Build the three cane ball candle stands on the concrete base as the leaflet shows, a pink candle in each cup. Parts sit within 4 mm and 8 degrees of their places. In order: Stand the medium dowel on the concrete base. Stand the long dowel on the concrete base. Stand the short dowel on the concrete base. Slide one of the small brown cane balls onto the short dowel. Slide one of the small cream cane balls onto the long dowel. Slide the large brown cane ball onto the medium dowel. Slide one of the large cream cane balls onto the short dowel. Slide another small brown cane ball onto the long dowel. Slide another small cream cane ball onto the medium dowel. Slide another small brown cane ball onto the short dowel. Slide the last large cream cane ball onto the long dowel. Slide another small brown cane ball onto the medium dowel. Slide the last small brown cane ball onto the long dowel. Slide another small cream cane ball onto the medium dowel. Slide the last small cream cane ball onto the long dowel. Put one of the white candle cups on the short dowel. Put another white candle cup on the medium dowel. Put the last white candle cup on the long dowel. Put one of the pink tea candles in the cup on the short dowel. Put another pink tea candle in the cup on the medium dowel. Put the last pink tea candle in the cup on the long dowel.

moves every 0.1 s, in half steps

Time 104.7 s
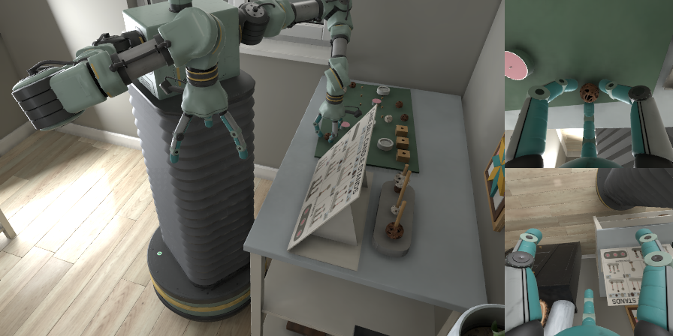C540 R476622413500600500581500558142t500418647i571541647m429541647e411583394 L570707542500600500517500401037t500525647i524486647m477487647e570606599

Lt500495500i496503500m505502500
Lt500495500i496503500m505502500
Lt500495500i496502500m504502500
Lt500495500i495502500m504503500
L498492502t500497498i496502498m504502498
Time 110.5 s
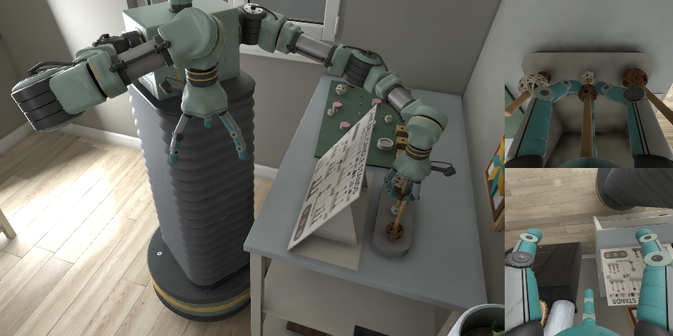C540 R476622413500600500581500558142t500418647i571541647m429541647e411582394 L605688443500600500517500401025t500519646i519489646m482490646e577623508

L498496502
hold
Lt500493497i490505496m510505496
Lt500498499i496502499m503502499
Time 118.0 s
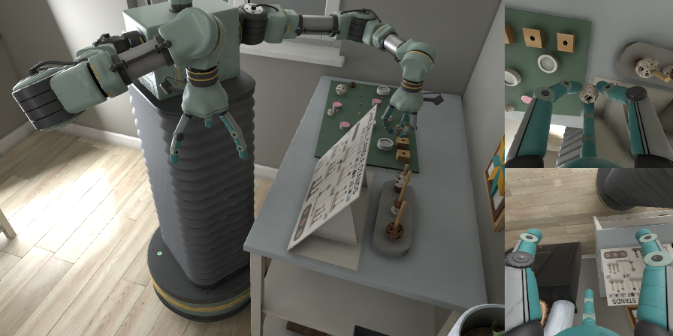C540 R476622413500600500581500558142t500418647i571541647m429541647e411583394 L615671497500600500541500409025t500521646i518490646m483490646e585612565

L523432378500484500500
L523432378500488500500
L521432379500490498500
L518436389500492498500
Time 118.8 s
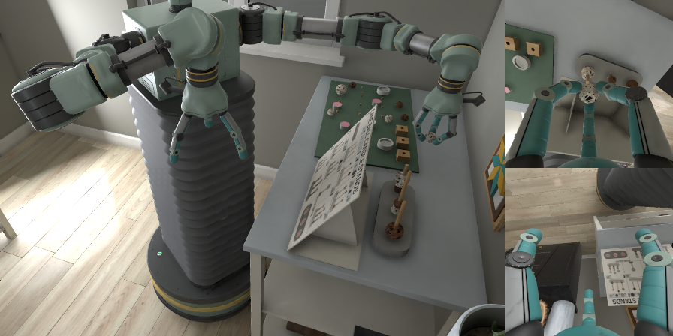C540 R476622413500600500581500558142t500418647i571541647m429541647e411582394 L622653464500600500549500413025t500521646i518490646m483490646e585602524

hold
hold
hold
hold
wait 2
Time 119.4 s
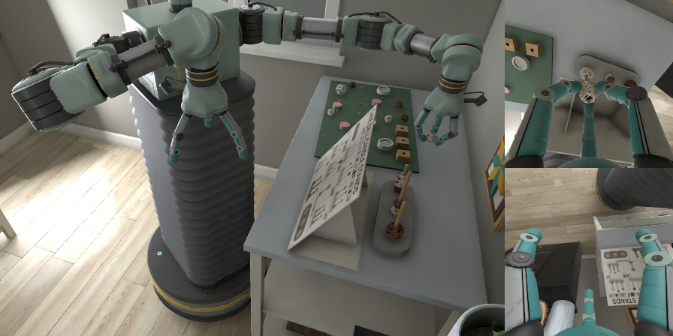C540 R476622413500600500581500558142t500418647i571541647m429541647e411582394 L622652463500600500549500413025t500521646i518490646m483490646e585602523

Li489508495
L496498504
hold
hold
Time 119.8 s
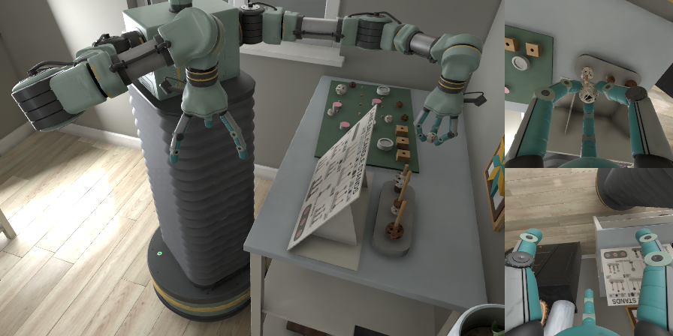C540 R476622413500600500581500558142t500418647i571541647m429541647e411582394 L622653463500600500549500413025t500521646i518490646m483490646e585602523

hold
B500500499
B498502491
B495505475
Li487507494m512508493 B492509458
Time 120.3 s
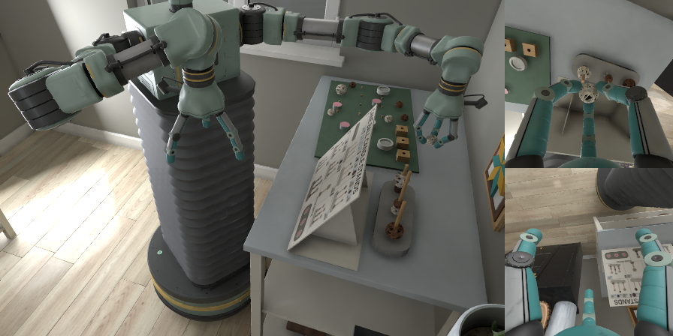C540 R473622413500600500583500556142t500418647i571541647m429541647e408582396 L621653459500600500546500411025t500521646i518490646m483490646e585602520

B490512444
B488514435
B487515432
B487515434
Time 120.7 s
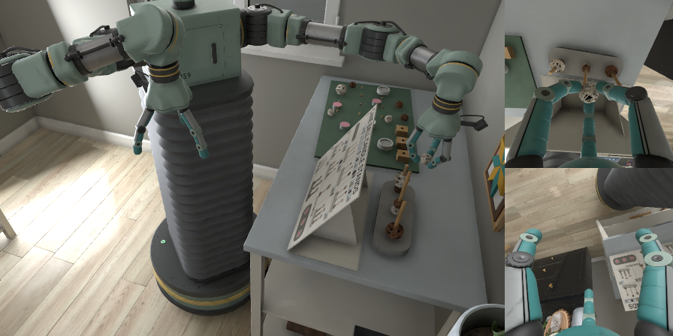C540 R455621418500600500592500540142t500418647i571541647m429541647e388582412 L608652436500600500529500404025t500521646i518489646m483490646e584602503

B489513441
B492510454
B495506470
hold
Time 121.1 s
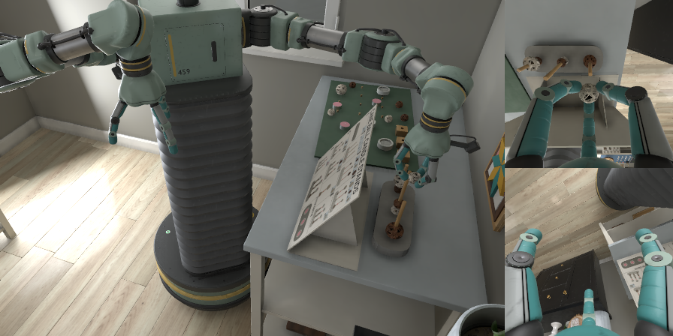C540 R442621423500600500596500527142t500418647i571541647m429541647e375583427 L597652420500600500516500401025t500521646i518489646m483490646e582602489

hold
hold
hold
hold
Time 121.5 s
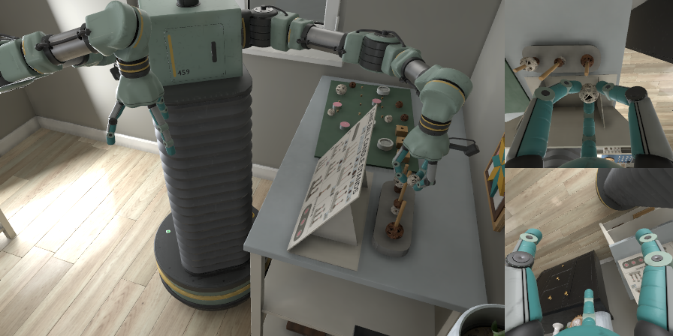C540 R441622423500600500596500527142t500418647i571541647m429541647e374582427 L596653419500600500516500401025t500521646i518489646m483490646e582602489

L498510509
L498526509
L498550509
L498564507
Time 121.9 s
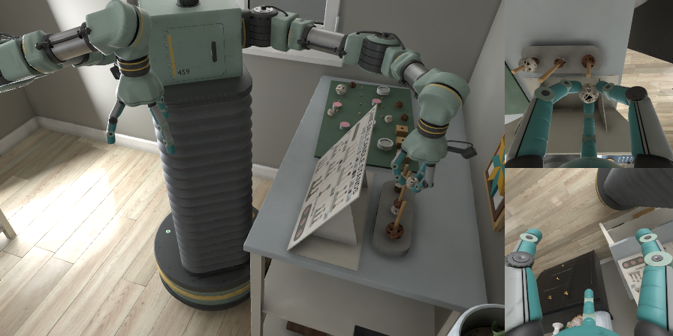C540 R441622423500600500596500527142t500418647i571541647m429541647e374582427 L596657421500600500516500401025t500521646i518489646m483490646e582604490

L497564505
L499556504
L497542505
L497536505
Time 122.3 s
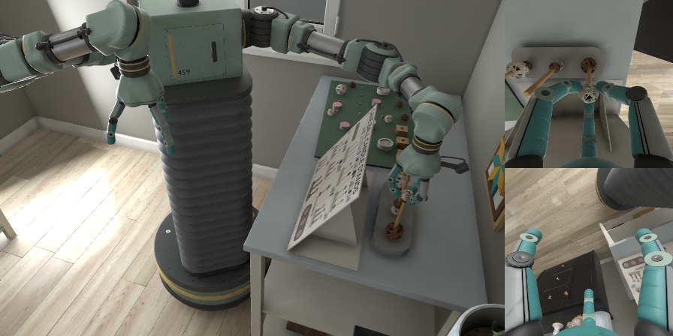C540 R442622423500600500596500527142t500418647i571541647m429541647e374582427 L596668421500600500516500401025t500521646i518489646m483490646e583611491

L497544503
L497560503
L498574501
L499580502
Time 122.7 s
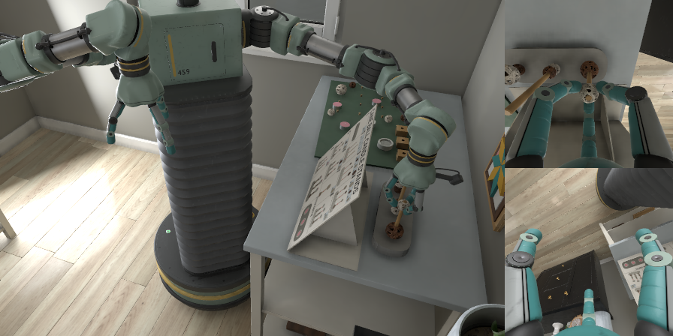C540 R441622423500600500596500527142t500418647i571541647m429541647e374582427 L596677421500600500516500401025t500521646i518489646m483490646e582616490

L497572503
L497560503i488509493m512507494
L497542503
L497526503
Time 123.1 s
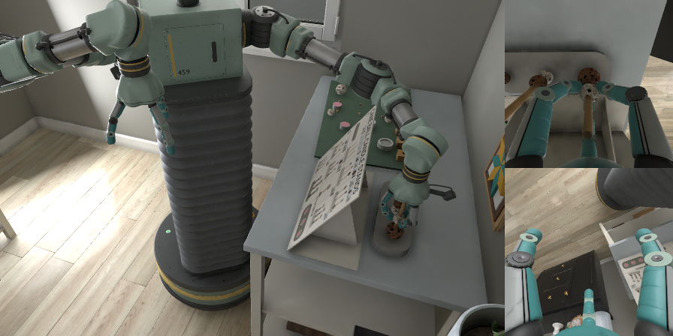C540 R442622423500600500596500527142t500418647i571541647m429541647e374582427 L596689421500600500516500401024t500521646i518490646m483490646e580622490

L497512503
hold
hold
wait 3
Lt500495498i494504498m506504498
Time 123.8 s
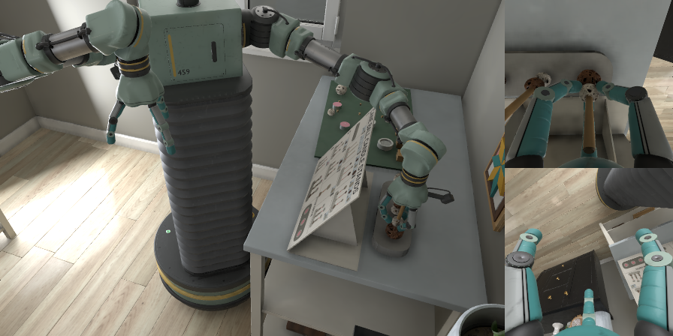C540 R441622423500600500596500527142t500418647i571541647m429541647e374582427 L596691421500600500516500401025t500521646i518490646m483490646e580623490

L499494502t500501500i499500500m501500500
Lt500501500i501499500m499499500
L499492502t500502500i502499500m498499500
Lt500503500i503498500m497498500
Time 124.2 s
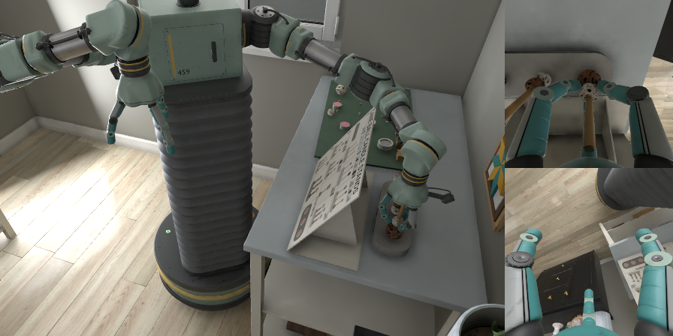C540 R441622423500600500596500527142t500418647i571541647m429541647e374582427 L596691421500600500516500401029t500523646i520489647m481489647e580623490

L497490503t500508500i507496500m492495500
L497480503t500512500i511494500m488493500
L497462503i509494500
L499430502i506496500
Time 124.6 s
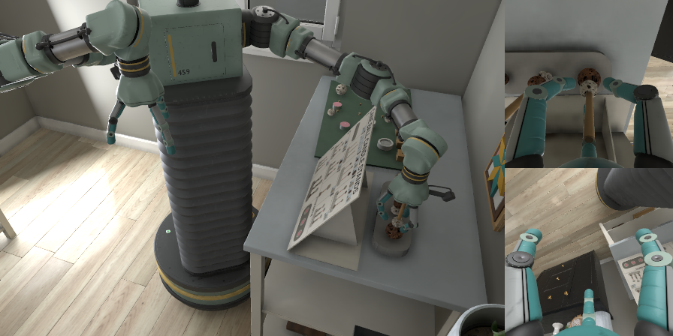C540 R442622423500600500596500527142t500418647i571541647m429541647e374582427 L596689421500600500516500401047t500533646i527485647m473484647e580622490

L499402502
L500380506
L502376516
L515388542500502500500
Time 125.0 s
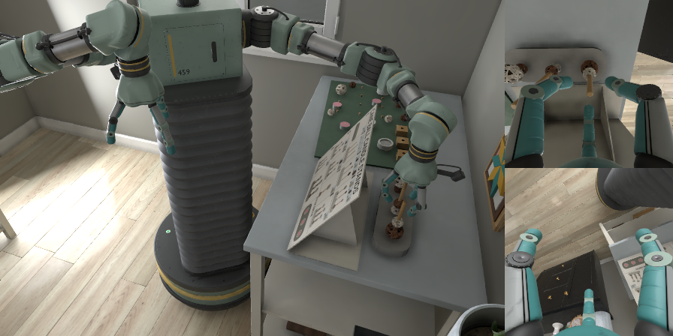C540 R441622423500600500596500527142t500418647i571541647m429541647e374582427 L597670422500600500516500401056t500536646i531482647m469482647e583612492

L529406569500504500500
L540432597500504500500e543474584
L547454614501506502500
R499498502 L549474623501506502500
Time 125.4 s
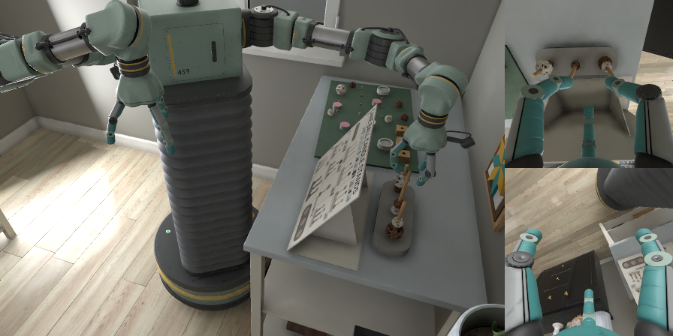C540 R441621423500600500596500527142t500418647i571541647m429541647e374582427 L603657436500600499513499401056t500536646i531482647m469482647e591605506

L548488628502508501500
L546498626502506499500
L544504627502506499500
L544508627500506500500
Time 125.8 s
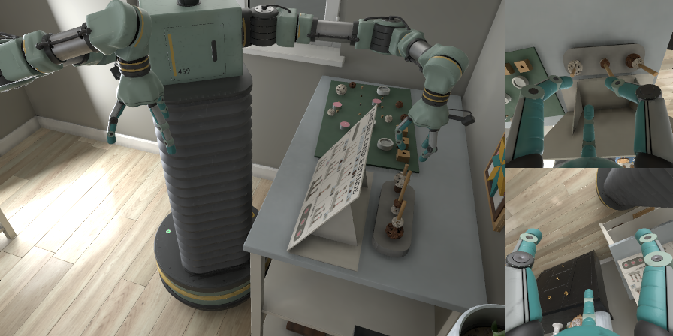C540 R442622423500600500596500527142t500418647i571541647m429541647e374582427 L611656455500600500510500400056t500536646i531482647m469482647e597605526

L545512629500506500500
L545516629500506500500
L544520627500506500500
L544522625500506500500
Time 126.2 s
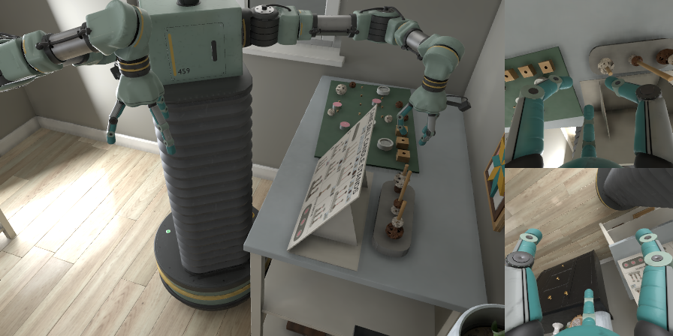C540 R442622423500600500596500527142t500418647i571541647m429541647e374582427 L620660479500600500505500400056t500536646i531482647m469482647e597605547

L542524626500506500500
L542526626500506500500
L542528626500506500500
L540530626500506500500e480492580
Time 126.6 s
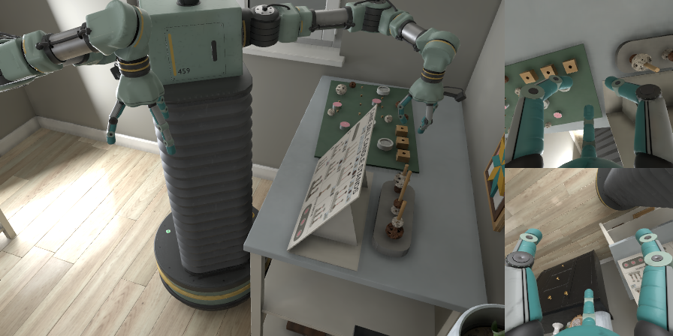C540 R442622423500600500596500527142t500418647i571541647m429541647e374582427 L626664498500600500502500400056t500536646i531482647m469482647e595603564

L540532626500506500500e478496572
L540534626500506500500
L540534626500506500500
L537536625500506500500
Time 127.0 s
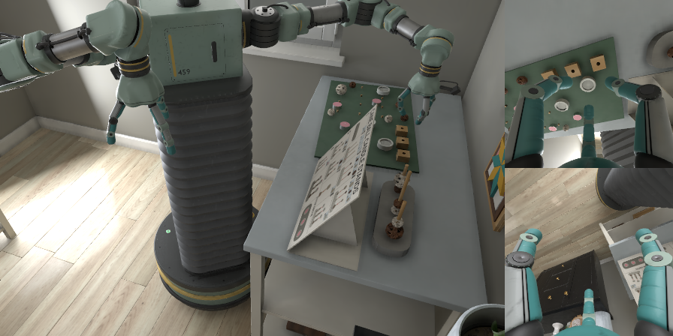C540 R442622423500600500596500527142t500418647i571541647m429541647e374583427 L635671523500600499498499400056t500536646i531482647m469482647e590601577

L537538625502506499500
L537540625502506499500e481504538
L537542623
L536544621499506498500
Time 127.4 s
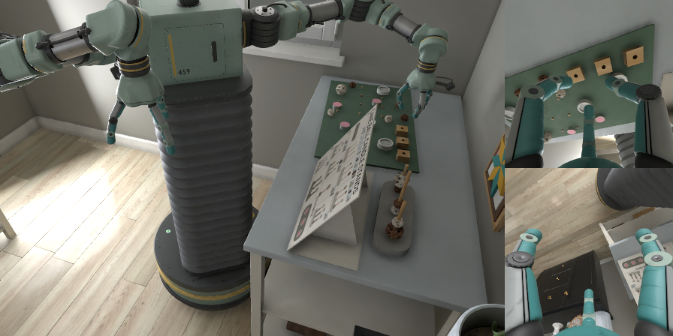C540 R442622423500600500596500527142t500418647i571541647m429541647e374583427 L641678544499600500495500400056t500536646i531482647m469482647e586601584

L536548621499506498500
L534550619499506498500
L533554615500504500500
Re504498499 L527558601500504500500e507538488
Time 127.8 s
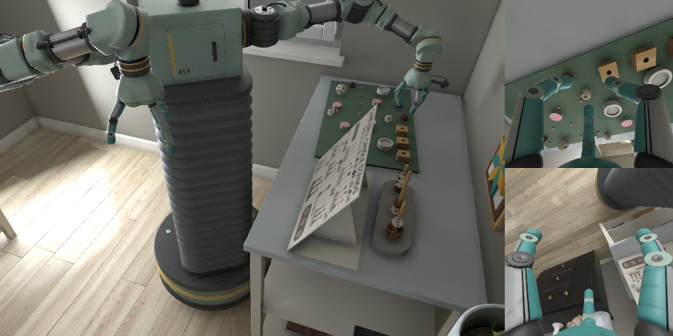C540 R442622423500600500596500527142t500418647i571541647m429541647e374583427 L648688564499600500491500400056t500536646i531482647m469482647e585604586

L522558583
L514548552
L508534531501502498500
L501516512
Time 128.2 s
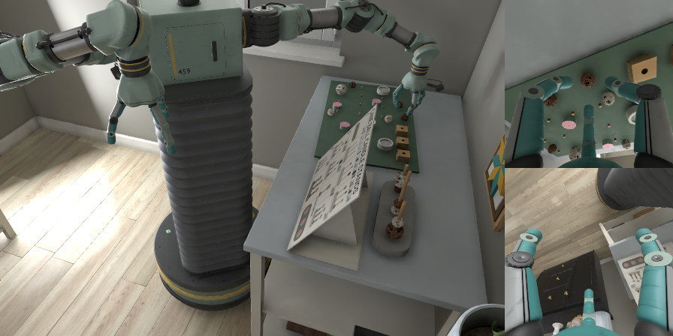C540 R442622423500600500596500527142t500418647i571541647m429541647e374583427 L651697576499600500490500401056t500536646i531482647m469482647e587610583

hold
hold
hold
hold
hold
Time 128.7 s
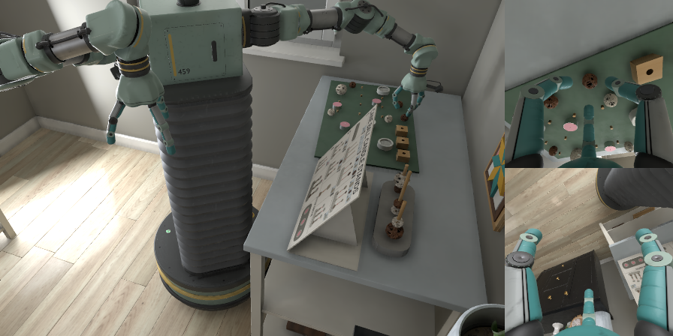C540 R441622423500600500596500527142t500418647i571541647m429541647e374583427 L651698576500600500489500401056t500536646i531482647m469482647e587610583

hold
L498496501
L498496499
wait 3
L496520499t500496500i496502500m504502500
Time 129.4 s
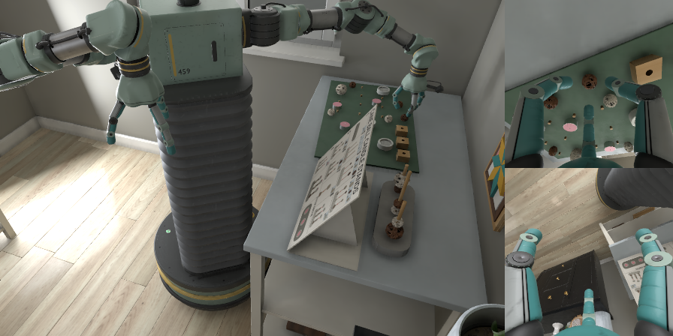C540 R442622423500600500596500527142t500418647i571541647m429541647e374582427 L651698576500600500489500401056t500536646i531482647m469482647e587610583

L498540499i496503500m505503500
L498546501t500496500i496503500e504548482
L500538500t500496500i496503500m505503500e494558493
L498522501t500496500i495502500m505503500
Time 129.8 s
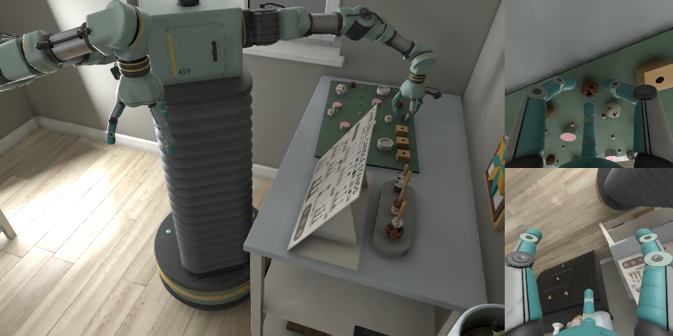C540 R442622423500600500596500527142t500418647i571541647m429541647e374582427 L651705576500600500489500401047t500532646i528484647m473484647e587617581

L496510499t500496500i495502500
Lt500496500i495502500m505503500
Lt500496500i496503500m505503500
L496496501t500496500i496503500m505503500
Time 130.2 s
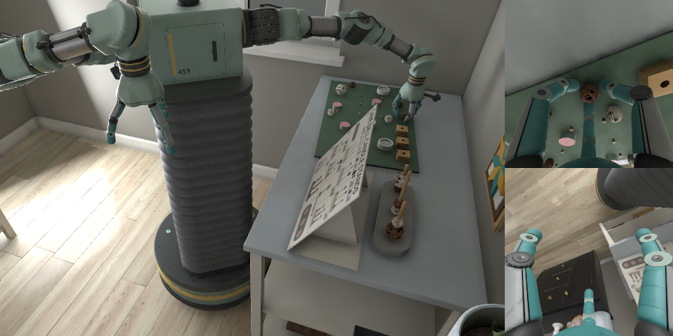C540 R441622423500600500596500527142t500418647i571541647m429541647e374583427 L651707575500600500489500401034t500526646i521487647m479488647e587619581

Lt500496500i496503500m505503500
Lt500496500i495503500m505503500
Lt500501500i499500499m501501499
L496492501t500496499i494503497m506503497
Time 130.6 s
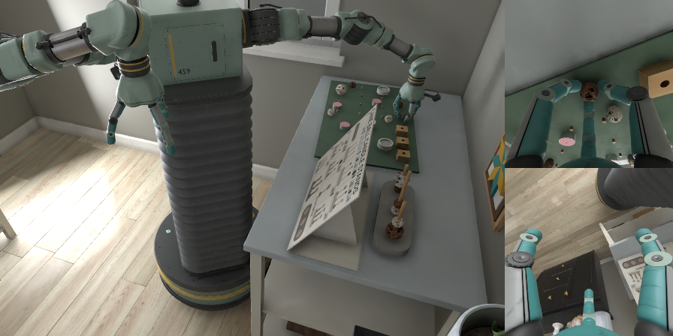C540 R442622423500600500596500527142t500418647i571541647m429541647e374582427 L651707575500600500489500401028t500524647i519489647m482490647e587619581

L496486501t500492497i489506495m511506494
L496474501t500488495i486508493m514508492
L496460499m514508493
L490442484m513507494
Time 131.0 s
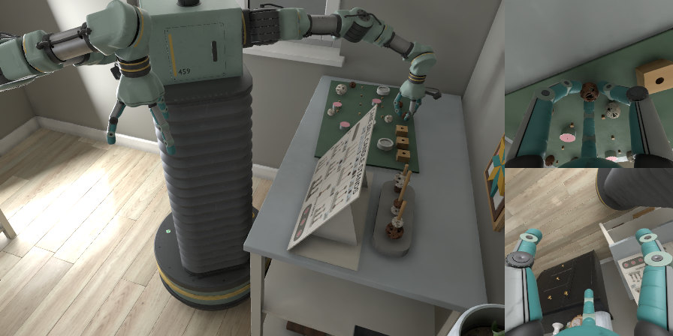C540 R442622423500600500596500527142t500418647i571541647m429541647e374583427 L651704575500600500490500401025t500522646i518490646m484491646e587617582

L482428463500498500500t500490496
L472422433500496500500e489456528
L465426406500494500500e491466519
L460434389500492500500
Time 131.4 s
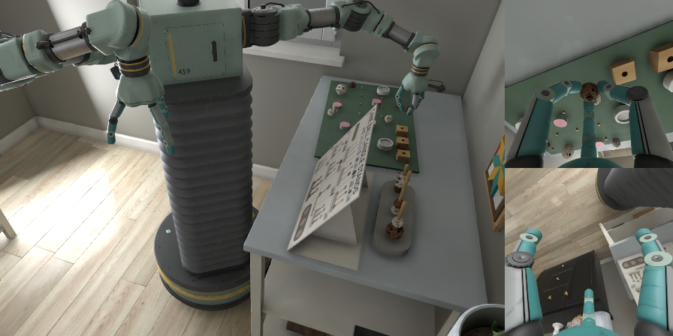C540 R441622423500600500596500527142t500418647i571541647m429541647e374583427 L648692566500600500491500400025t500522646i518490646m484491646e585610587

L456442381500490500500
L455448377500490500500
L455452377498492501500
L453454378498492501500e519496464
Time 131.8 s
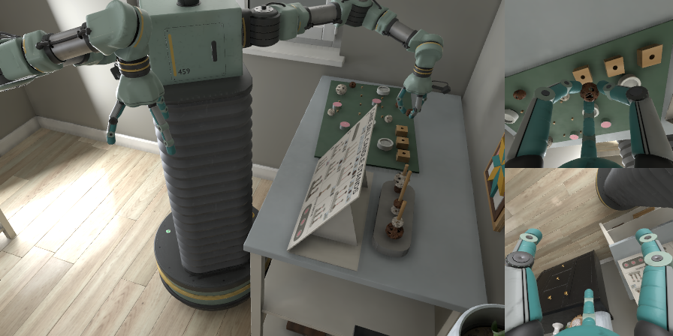C540 R442622423500600500596500527142t500418647i571541647m429541647e374582427 L641683544501600500497500400025t500522646i518490646m484491646e586606586

L453454378498492501500
L453454376500492500500
L455454375500492500500
L455456375501492502500
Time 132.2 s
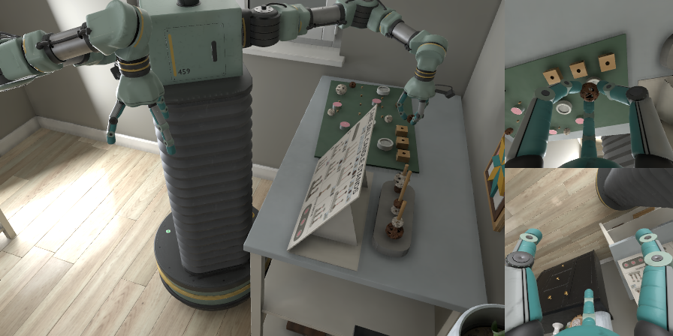C540 R442622423500600500596500527142t500418647i571541647m429541647e374582427 L633676523501600500502500400025t500522646i518490646m484491646e590605578

L455458375501490502500
L455458377500490500500
L453458378500490500500
L453458378498492501500
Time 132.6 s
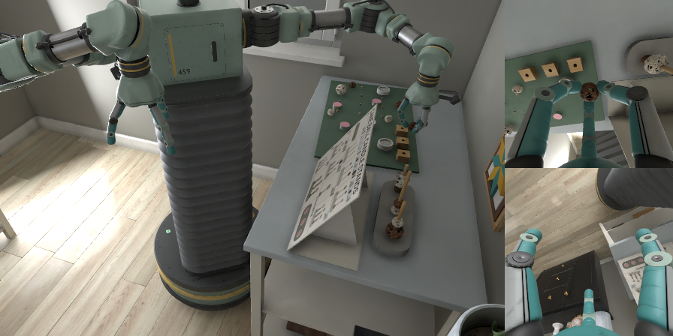C540 R442622423500600500596500527142t500418647i571541647m429541647e374582427 L627670504500600500507500400025t500522646i518490646m484491646e595604564

L453460376498492501500i488509494
L452464374498492501500
Re504500499 L453470376500490500500e511492385
L458484387500492500500e504492391
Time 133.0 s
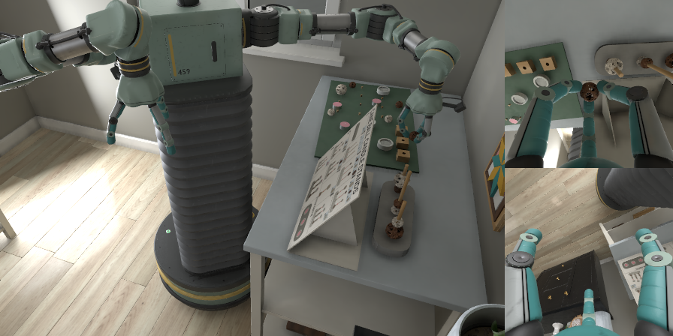C540 R442622423500600500596500527142t500418647i571541647m429541647e374582427 L618663479500600500513500401025t500523646i518490646m484491646e597604547

L464500404499492498500
L475514436
L485520467
L493516489
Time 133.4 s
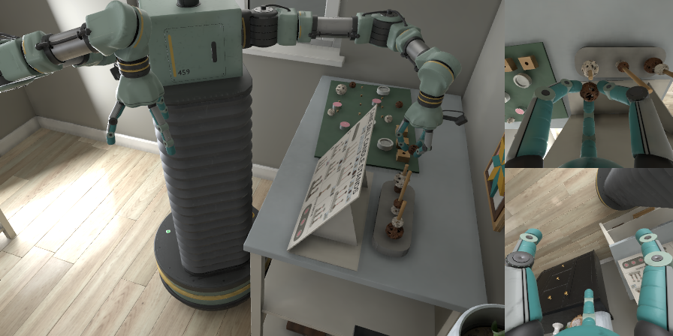C540 R441622423500600500596500527142t500418647i571541647m429541647e374582427 L614665466500600500516500401025t500523646i518490646m484491646e597604535

hold
hold
hold
hold
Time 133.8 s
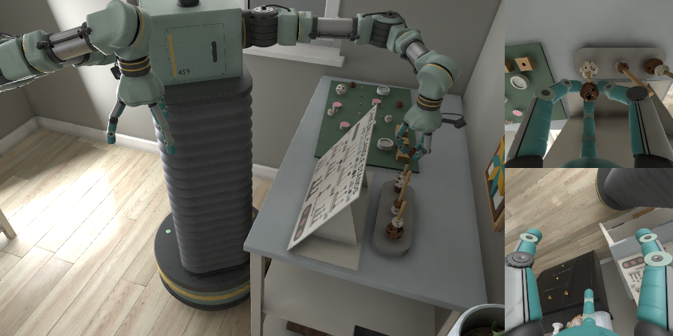C540 R442622423500600500596500527142t500418647i571541647m429541647e374582427 L613666465500600500516500401025t500523646i518490646m484491646e597604535

L495510503i487507493m511507494
L493526506
L493538506
L495542503500500500500
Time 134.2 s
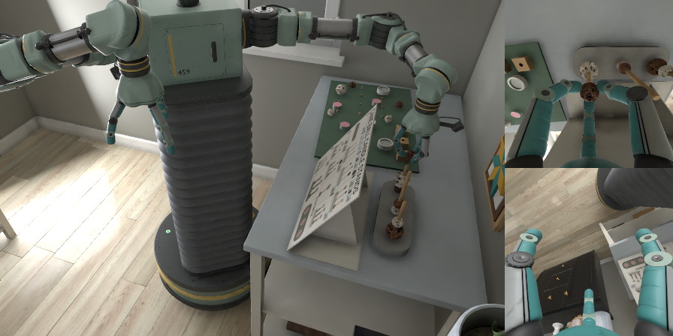C540 R441622423500600500596500527142t500418647i571541647m429541647e374582427 L613670466500600500516500401025t500523646i518490646m484491646e597606535

L496540501
L496538501i488508494
L497542503
L497548503
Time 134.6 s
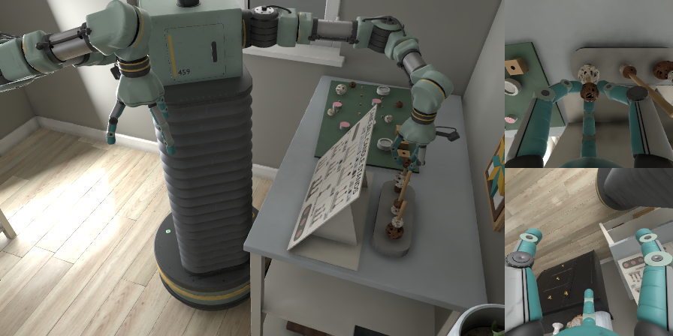C540 R442622423500600500596500527142t500418647i571541647m429541647e374582427 L613678466500600500516500401025t500523646i518490646m484491646e597608534

L497542503
L499530502
L499514502
hold
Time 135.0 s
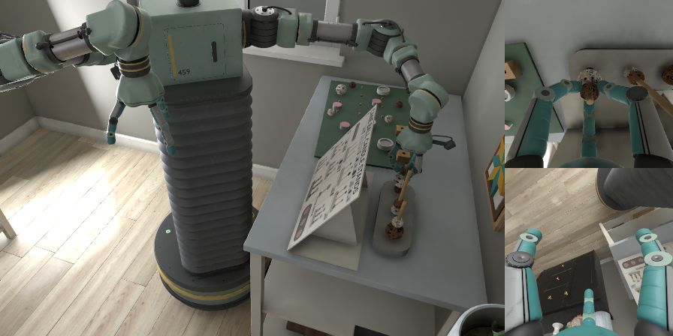C540 R442622423500600500596500527142t500418647i571541647m429541647e374582427 L613684466500600500516500401025t500523646i518490646m484491646e597610533

hold
hold
Lt500492496i491506496m509505496
L498494501t500497499i497502499m503502499
Lt500501500i501500500m499500500
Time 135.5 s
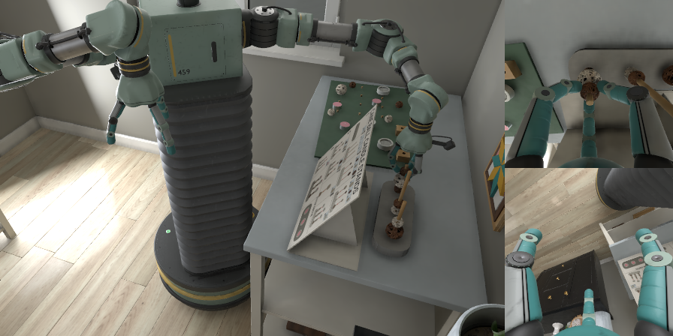C540 R442622423500600500596500527142t500418647i571541647m429541647e374582427 L613684466500600500516500401025t500523646i518490646m483491646e597610533

L498492501t500502500i502499500m498499500
Lt500503500i502498500m497498500
L497490503t500504500i503498500m497498500
L497482503t500512500i511494500m488493500
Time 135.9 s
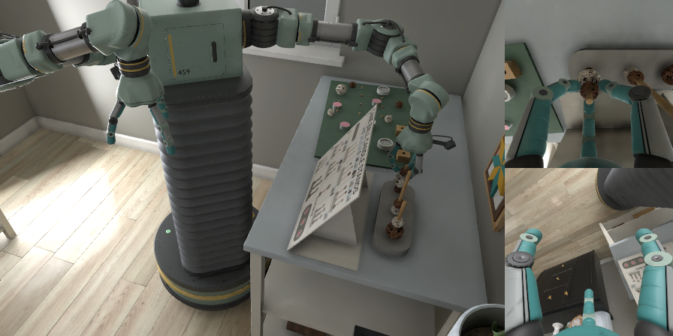C540 R442622423500600500596500527142t500418647i571541647m429541647e374582427 L613684466500600500516500401032t500527646i521488646m480489646e597610534

L499472502t500519500i517490500m481489500
L500456500t500515500i516491500m483490500
L503444497500502500500m489493500
L513440488500508500500t500503500i505497500
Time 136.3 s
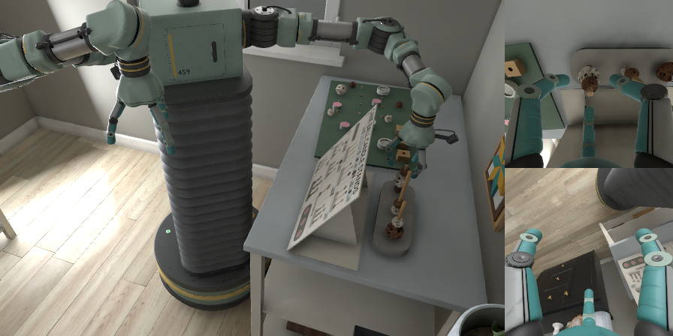C540 R442622423500600500596500527142t500418647i571541647m429541647e374582427 L613679466500600500516500401068t500543646i536480646m464480647e597608534

L523448479500514500500
L527462476500514500500
L520476482500510500500
L510486491
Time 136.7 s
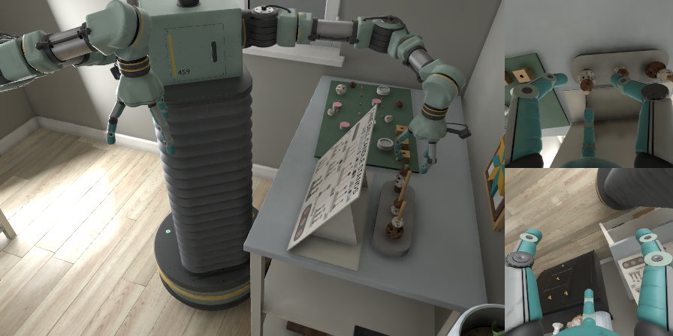C540 R441622423500600500596500527142t500418647i571541647m429541647e374582427 L617671462500600500509500400073t500545646i539478646m461478647e597606530

hold
hold
hold
hold
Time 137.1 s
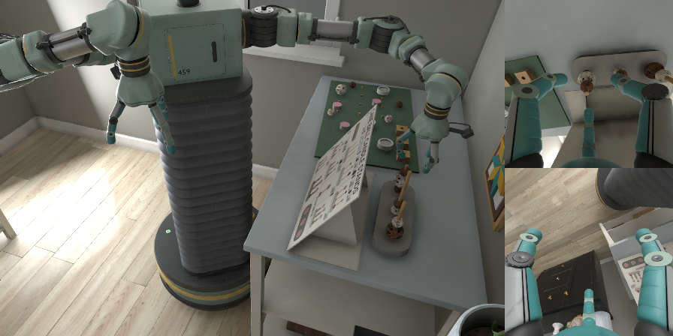C540 R442622423500600500596500527142t500418647i571541647m429541647e374582427 L618670461500600500508500400073t500545646i539478646m461478647e597606529

hold
B496500506
B490500517
L498496507500500500500 B483499531
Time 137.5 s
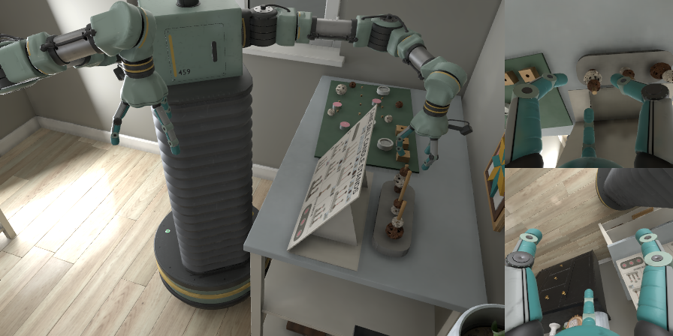C540 R444622424500600501596500530142t500418647i571541647m429541647e376582427 L620671468500600500511500401073t500545646i539478646m461478647e597606534

L498494511 B476498543
B469498553
B464498562
B460497570
